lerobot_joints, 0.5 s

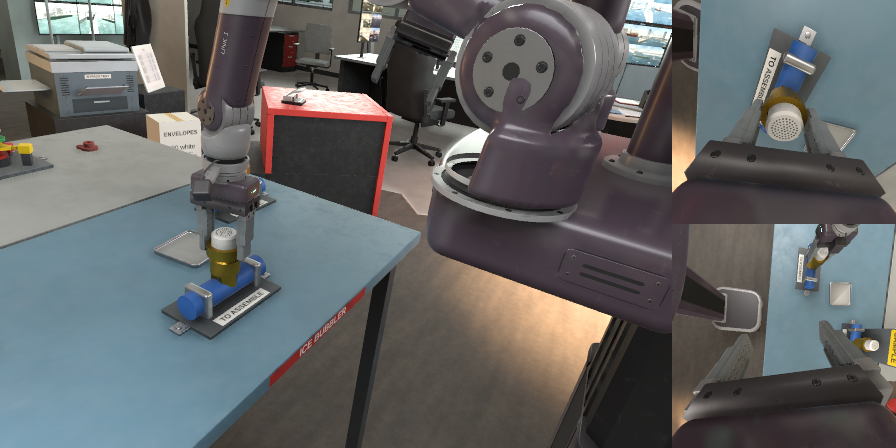R joints 20 2 9 134 39 47 22, 321 -172 366, 9 46 -88, 94 25 23, 94. L joints -9 60 2 101 0 17 -68, 464 124 110, 0 0 -100, 98 22 0, 58. Torso joints 894. Base. Camera 1 617 490, 42 -79 -44, -85 -51 11
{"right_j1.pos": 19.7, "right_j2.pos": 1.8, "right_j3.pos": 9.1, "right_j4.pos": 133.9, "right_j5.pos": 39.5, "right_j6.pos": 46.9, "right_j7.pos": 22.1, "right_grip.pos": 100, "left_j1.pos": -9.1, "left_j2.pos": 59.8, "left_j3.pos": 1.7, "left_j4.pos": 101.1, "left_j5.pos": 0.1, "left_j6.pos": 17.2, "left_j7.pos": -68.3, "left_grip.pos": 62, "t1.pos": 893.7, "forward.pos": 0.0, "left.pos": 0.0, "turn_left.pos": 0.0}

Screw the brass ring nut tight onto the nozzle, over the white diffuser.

{"right_j1.pos": 19.6, "right_j2.pos": 1.9, "right_j3.pos": 9.1, "right_j4.pos": 133.8, "right_j5.pos": 39.5, "right_j6.pos": 46.9, "right_j7.pos": 22.3, "right_grip.pos": 100, "left_j1.pos": -9.0, "left_j2.pos": 59.4, "left_j3.pos": 3.3, "left_j4.pos": 99.7, "left_j5.pos": 0.3, "left_j6.pos": 17.5, "left_j7.pos": -131.9, "left_grip.pos": 53, "t1.pos": 893.5, "forward.pos": 0.0, "left.pos": 0.0, "turn_left.pos": 0.0}
